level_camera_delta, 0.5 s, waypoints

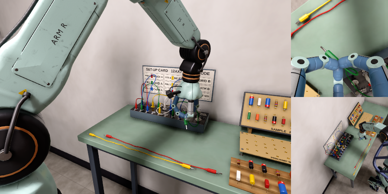R 145 295 573, -5 100 7, -1 -7 100, 0, tips 0 -9 131, 8 1 134, -7 1 134. Base. Camera 428, -1 34 94, 100 3 0

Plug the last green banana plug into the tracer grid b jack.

R482460563571488503499t500506495i483493486m517493487
